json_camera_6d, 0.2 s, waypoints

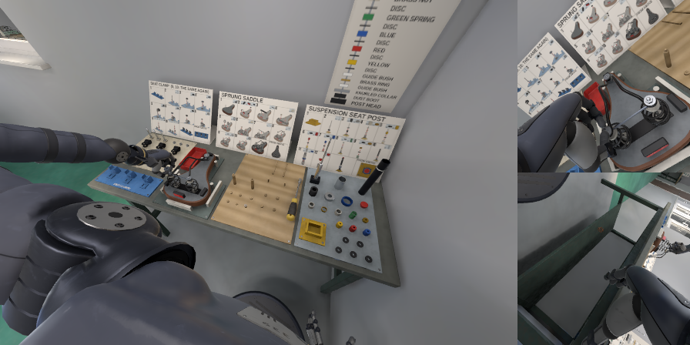R 233 501 552, 52 -41 75, -86 -21 47, 96, tips 15 -12 123, 21 106 124, 4 106 125, -13 107 122, -28 104 102. L -362 -2 700, -1 66 75, -35 70 -62, 1, tips 17 -34 107, 19 -56 108, 7 -44 63, -10 -41 56, -22 -41 51. Head 32 49. Camera 1448, 0 -66 -75
{"right": {"position": [0.233, 0.501, 0.552], "rotation": [0.034, 0.889, 0.456, -0.855, -0.210, 0.474], "gripper": 0.096, "thumb": [0.015, -0.012, 0.123], "index": [0.021, 0.106, 0.124], "middle": [0.004, 0.106, 0.125], "ring": [-0.013, 0.107, 0.122], "little": [-0.028, 0.104, 0.102]}, "left": {"position": [-0.362, -0.002, 0.700], "rotation": [0.937, 0.267, -0.228, -0.351, 0.702, -0.620], "gripper": 0.001, "thumb": [0.017, -0.034, 0.107], "index": [0.019, -0.056, 0.108], "middle": [0.007, -0.044, 0.063], "ring": [-0.010, -0.041, 0.056], "little": [-0.022, -0.041, 0.051]}, "head": [0.551, 0.849]}

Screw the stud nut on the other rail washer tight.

{"right": {"position": [0.233, 0.500, 0.553], "rotation": [0.034, 0.889, 0.456, -0.855, -0.210, 0.474], "gripper": 0.096, "thumb": [0.015, -0.012, 0.123], "index": [0.021, 0.106, 0.124], "middle": [0.004, 0.106, 0.125], "ring": [-0.013, 0.107, 0.122], "little": [-0.028, 0.104, 0.102]}, "left": {"position": [-0.362, -0.002, 0.701], "rotation": [0.963, 0.202, -0.177, -0.269, 0.723, -0.637], "gripper": 0.006, "thumb": [0.017, -0.031, 0.107], "index": [0.019, -0.059, 0.108], "middle": [0.007, -0.044, 0.063], "ring": [-0.010, -0.041, 0.057], "little": [-0.021, -0.040, 0.051]}, "head": [0.551, 0.850]}
